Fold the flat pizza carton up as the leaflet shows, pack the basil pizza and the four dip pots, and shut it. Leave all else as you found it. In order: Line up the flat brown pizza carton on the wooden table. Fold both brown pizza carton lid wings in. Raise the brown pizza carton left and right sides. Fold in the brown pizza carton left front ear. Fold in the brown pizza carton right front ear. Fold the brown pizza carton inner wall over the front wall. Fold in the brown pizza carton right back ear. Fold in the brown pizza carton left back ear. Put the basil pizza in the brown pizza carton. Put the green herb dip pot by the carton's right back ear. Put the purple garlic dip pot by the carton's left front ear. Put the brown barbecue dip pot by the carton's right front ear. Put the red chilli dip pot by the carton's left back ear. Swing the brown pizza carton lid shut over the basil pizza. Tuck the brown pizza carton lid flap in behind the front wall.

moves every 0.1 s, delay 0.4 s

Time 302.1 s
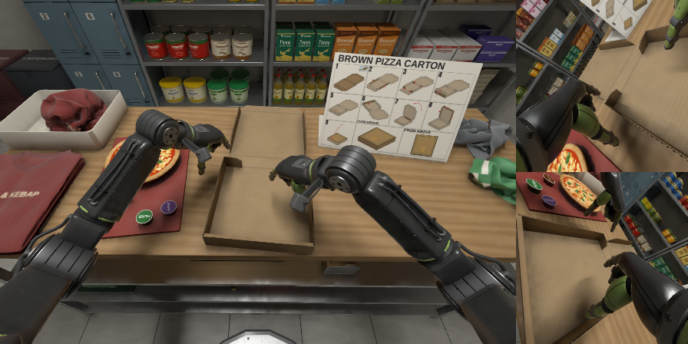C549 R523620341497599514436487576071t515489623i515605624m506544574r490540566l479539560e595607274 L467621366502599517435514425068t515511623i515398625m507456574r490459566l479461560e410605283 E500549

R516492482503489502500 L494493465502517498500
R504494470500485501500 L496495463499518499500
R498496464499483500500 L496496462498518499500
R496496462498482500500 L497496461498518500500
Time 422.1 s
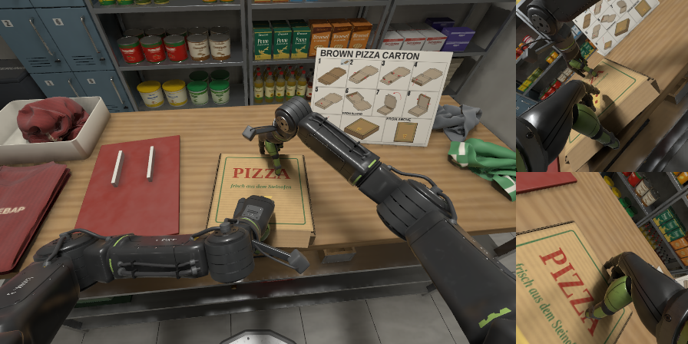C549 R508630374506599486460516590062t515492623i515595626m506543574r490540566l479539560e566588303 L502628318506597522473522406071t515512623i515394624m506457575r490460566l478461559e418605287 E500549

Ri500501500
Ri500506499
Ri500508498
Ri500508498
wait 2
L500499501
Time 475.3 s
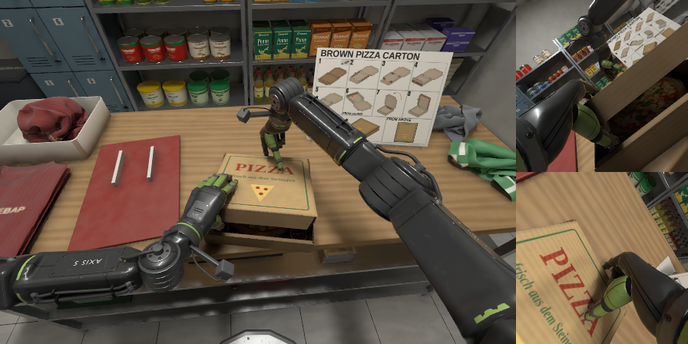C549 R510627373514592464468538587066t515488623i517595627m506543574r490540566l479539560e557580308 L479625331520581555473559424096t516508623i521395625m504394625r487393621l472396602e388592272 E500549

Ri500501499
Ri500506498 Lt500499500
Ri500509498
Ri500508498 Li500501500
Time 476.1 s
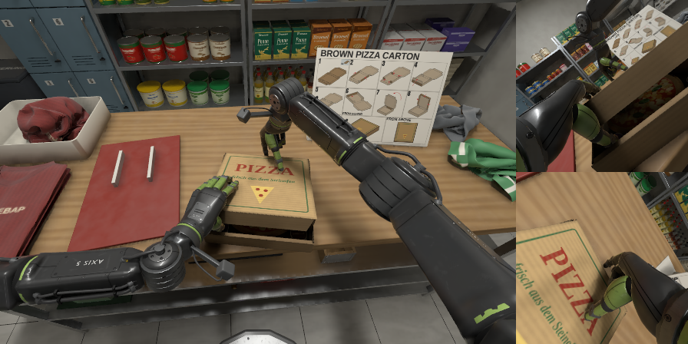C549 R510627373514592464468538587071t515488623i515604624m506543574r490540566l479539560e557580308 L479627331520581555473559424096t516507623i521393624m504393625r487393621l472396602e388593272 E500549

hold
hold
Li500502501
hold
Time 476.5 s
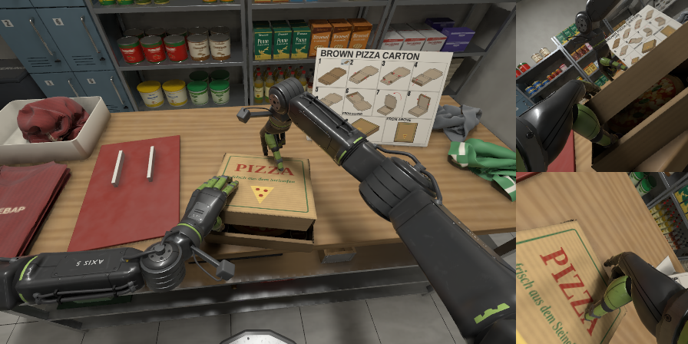C549 R510627373514592464468538587071t515488623i515605624m506543574r490540566l479539560e557580308 L479627331520581555473559424096t516506623i521393624m504393625r487393621l472396602e388593272 E500549

Lt500501500
Li499502501
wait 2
Lm500502500
hold
Lt501500501i500503501
Lm500501500
hold
Lt501499500
Lm500502500
hold
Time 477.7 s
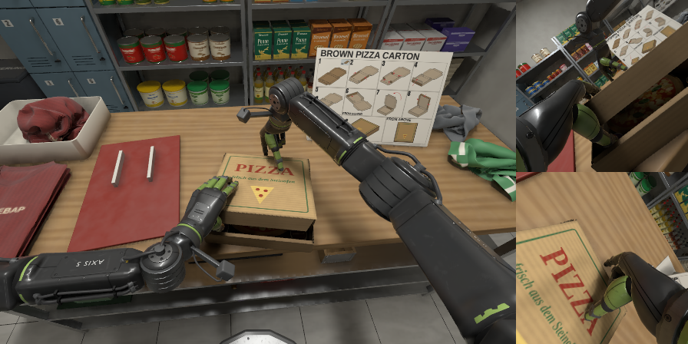C549 R510627373514592464468538587071t515488623i515605624m506543574r490540566l479539560e557580308 L479627331520581555473559424096t515508623i521394624m504394625r487393621l472396602e388593272 E500549

hold
Lt500499500
hold
Li500504501
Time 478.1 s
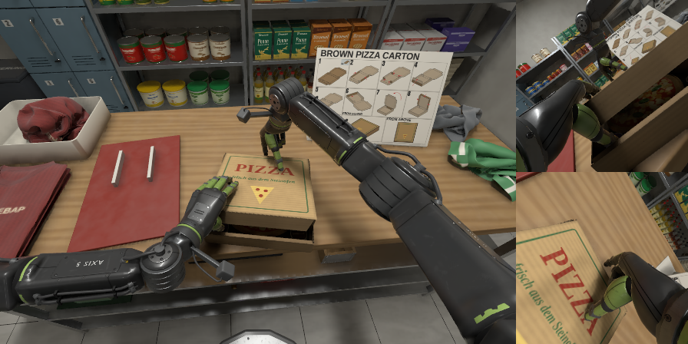C549 R510627373514592464468538587071t515488623i515605624m506543574r490540566l479539560e557580308 L479627331520581556473559424096t516509623i521394624m504394625r487393621l472396602e388593272 E500549

Lt499500500
Lt499500500
hold
Li500504501
Li500506502
Li500507502
Li500508503
Li500509502
hold
Li500509502
Li500510503m500500501
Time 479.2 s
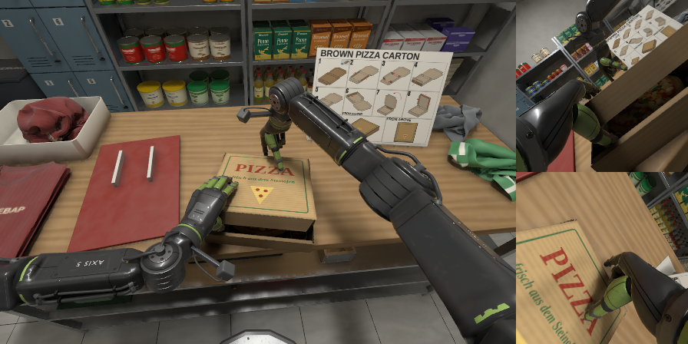C549 R510627373514592464468538587071t515488623i515605624m506543574r490540566l479539560e557580308 L479627331520581556473559424096t516508623i521395624m504394625r487393621l472396602e388593272 E500549

Li500512503m500499500
Lt499500500
hold
Li499512503
Lt499499500
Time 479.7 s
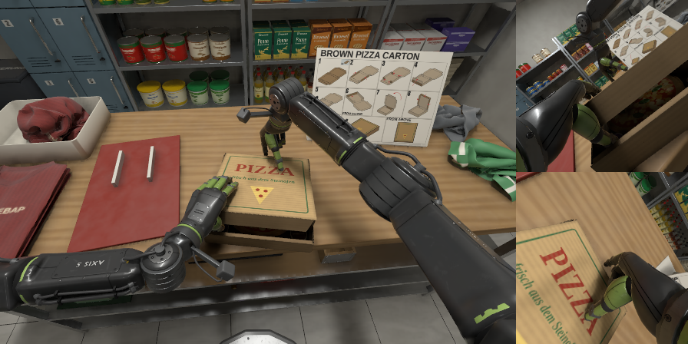C549 R510627373514592464468538587071t515488623i515605624m506543574r490540566l479539560e557580308 L479627331520580556473560424096t516508623i521396625m504394625r487393621l472396602e388593272 E500549

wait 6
Lt500499500
hold
Li500512502
hold
hold
Li500513503
Li500514503
Li500513503
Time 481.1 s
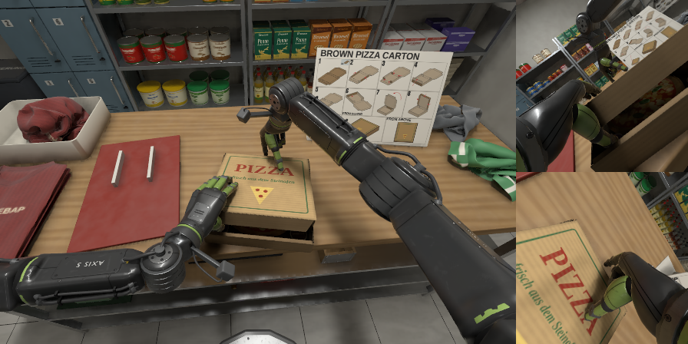C549 R510627373514592464468538587071t515488623i515605624m506543574r490540566l479539560e557580308 L479627331520580556473560424096t516508623i521397625m504393625r487393621l472396602e388593272 E500549

Li500512503
hold
Li500511502
hold
R500499499500501501500
R496499501501502501500 Li499512503
R491499503502503501500 Li499511503
R484499503
R481499502
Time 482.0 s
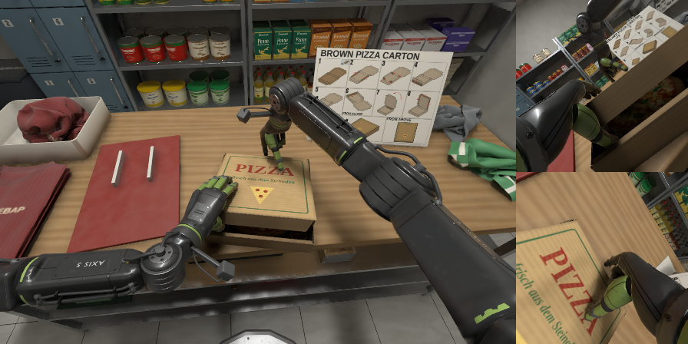C549 R510627373513592464468538587071t515488623i515605624m506543574r490540566l479539560e557580308 L479627331520580556473560424096t516508623i521397625m504393625r487393621l472396602e388593272 E500549

R480499500
R483499499e485490502
R488499496e493492502
R494498494e499498501
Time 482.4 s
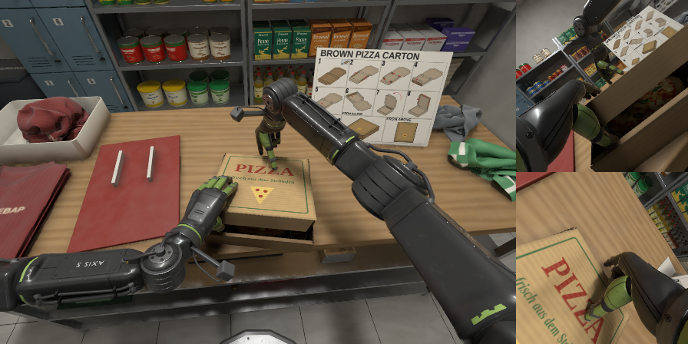C549 R504627375512593465470537588071t515488623i515605624m506543574r490540566l479539560e551578309 L479627331520580556473560424096t515508623i521397625m504393625r487393621l472396602e388593272 E500549

Re501500500 L501499499501501500500
R500499497 L501499500503501499500
L500499500504501499500i500511502
L500498500505501499500
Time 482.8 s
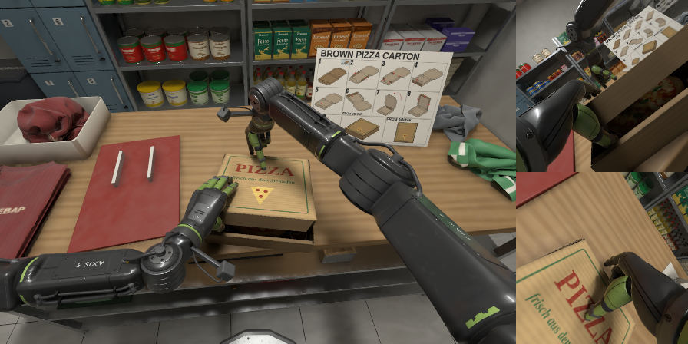C549 R498627374512593465470537588071t515488623i515605624m506543574r490540566l479539560e548576309 L479627331520580556473560424096t516507623i521397625m504393625r487393621l472396602e388593272 E500549

L500498501505501498500i501508501
L500498501504502498500i501507501
Li500506502
hold
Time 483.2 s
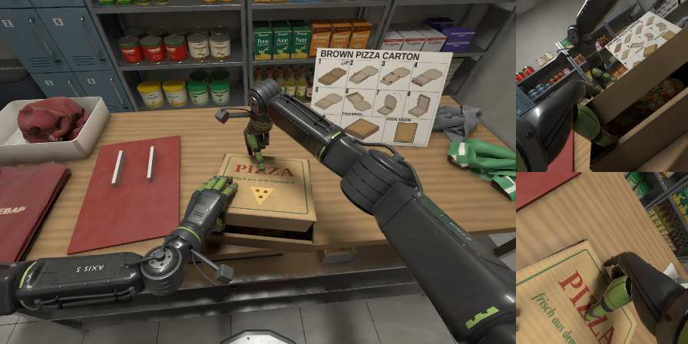C549 R498627373512593465470537588071t515488623i515605624m506543574r490540566l479539560e548576309 L479627331523576561473565429096t516509623i520402626m504393625r487393621l472396602e387594270 E500549

Li500503501
Li500500499
L501500499500500501500t499498501i500497499
Li500495498
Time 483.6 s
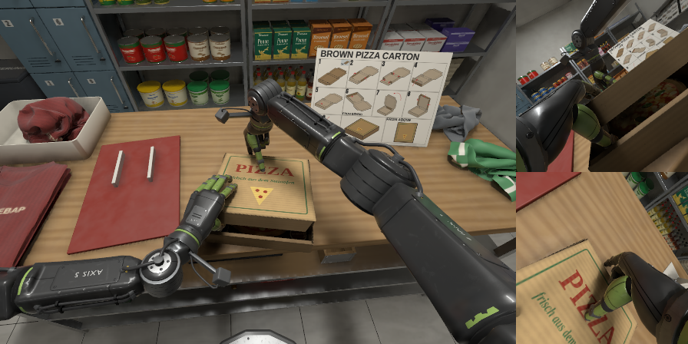C549 R498627373512593465470537588071t515488623i515605624m506543574r490540566l479539560e548576309 L479626332525573563474568432094t516508623i521406627m504393625r487393621l472396602e387594269 E500549

Li500493498
L502499500t499498500i500491497
Lt499499500i501490497
Li501491497
hold
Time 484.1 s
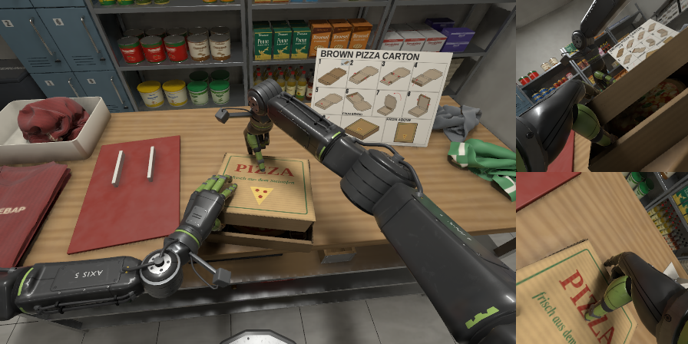C549 R498627373512593465470537588071t515488623i515605624m506543574r490540566l479539560e548576309 L479626332525573564473568432094t516508623i521404627m504393625r487393621l472396602e387594269 E500549

hold
Li500496499
Lt501500500
hold
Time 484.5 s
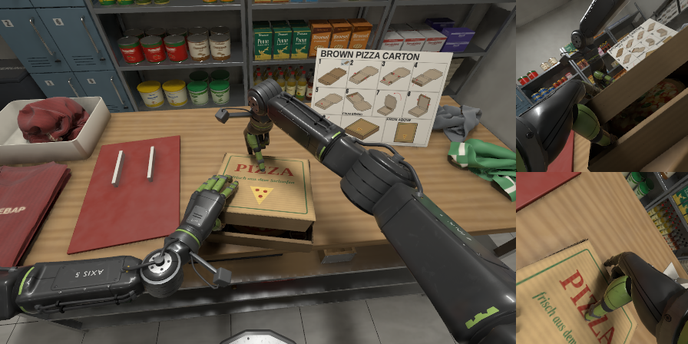C549 R498627373512593465470537588071t515488623i515605624m506543574r490540566l479539560e548576309 L480626332525573563473568432096t515508623i521398625m504393625r487393621l472396602e387594269 E500549

hold
hold
hold
hold
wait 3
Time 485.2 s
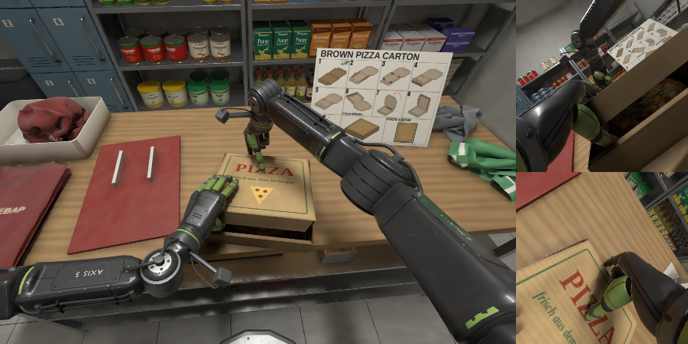C549 R498627373512593465470537588071t515488623i515605624m506543574r490540566l479539560e548576309 L480626332525573563473568432096t516508623i521394624m504393625r487393621l472396602e387594269 E500549

Lt501499500
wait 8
Lt500499500
hold
hold
hold
hold
L501493500496500501500
R502499500 L502487500492500503500
R505500501502500501500 L502483496491500504500t499500500e499485515
R508501502504500501500 L503484491491500504500
R513503500504500501500 L503489483493500503500
R516504498t497502501 L505493477496500502500
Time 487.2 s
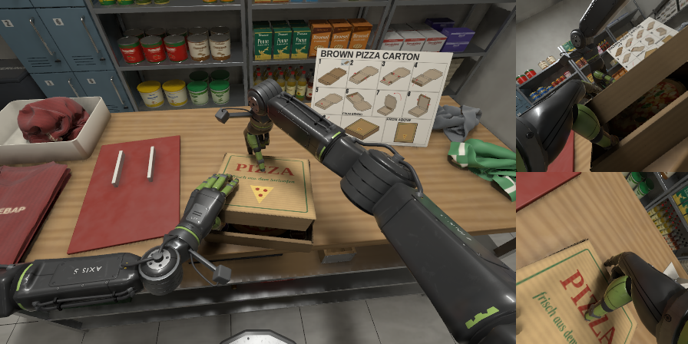C549 R498627374512593465470537588072t515488623i515605624m506543574r490540566l479539560e548576309 L480624332523577559472563428096t516508623i521394624m504393625r487393621l472396602e387592271 E500549

R518502497t497503501 L509494476497500501500t500499501
R517499497t498502501 L514491479497500501500t500502501
R518499496t498502500 L520485485497500501500t500503500e520506520
R518500495 L527481492497500501500t500503500
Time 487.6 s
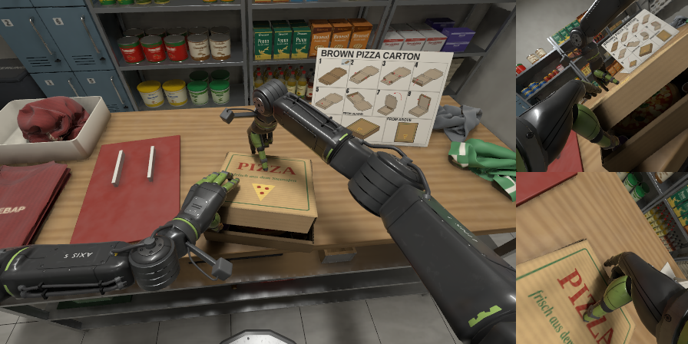C549 R502628374511594469470533590073t516487623i515605624m506543574r490540566l479539560e554578309 L480619325520584551470555422096t515509622i521394624m504393625r487393621l472396602e387589274 E500549

R514500495t499500500 L531483499t500502500
R509499495 L531485503499500501500
R505499494t500499500 L529487506
R503499494501500500500 L527489506e530500521
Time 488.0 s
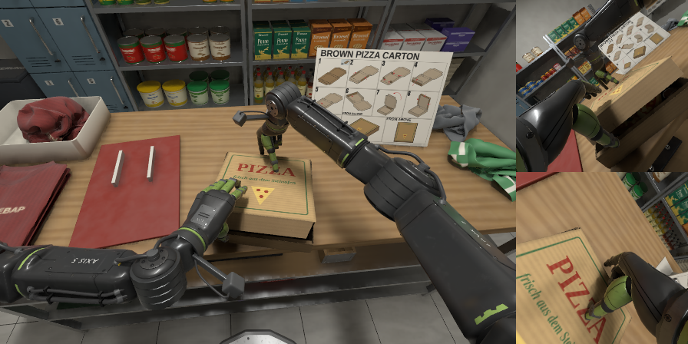C549 R509628373511595470470532590070t514489623i515605624m506543574r490540566l479539560e561580308 L488614319519586547469551420096t515511623i521394624m504393625r487393621l472396602e395593281 E500549

L517493503e518498513
Le506499504
R500499498t501499500
hold
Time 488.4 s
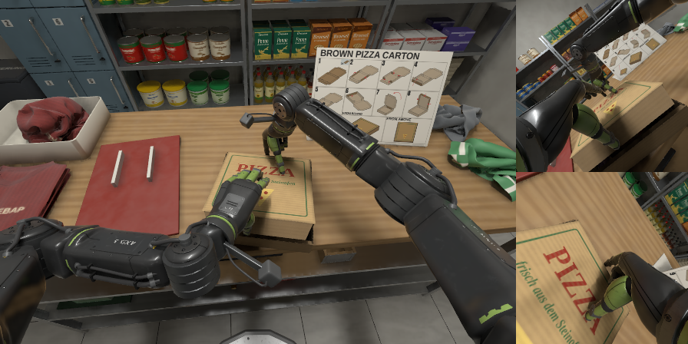C549 R511628371510595470470532590071t514488623i515605624m506543574r490540566l479539560e564582307 L500609321518587546469550419096t515512623i521394624m504393625r487393621l472396602e409595291 E500549

L500499499
hold
Rt501500500
hold
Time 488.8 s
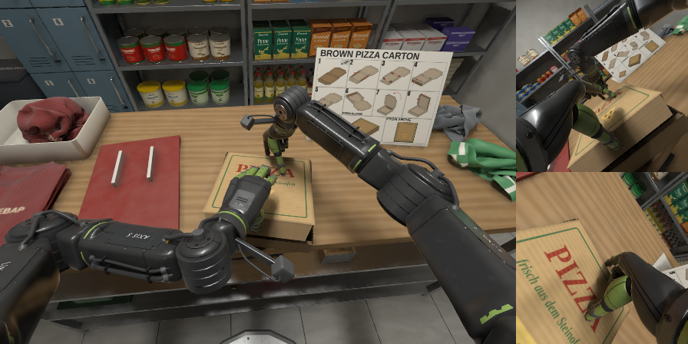C549 R512628371511595470470532590072t514487623i515605624m506543574r490540566l479539560e565582307 L502608322518587547469550419096t515512623i521394624m504393625r487393621l472396602e411595292 E500549

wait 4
Rt501501500
hold
Rt500501500 L500500500
R500499498 L501504502
R500499496501500501500 L501509505
R500499496502500501500 L501510507
R500500497 L501508508
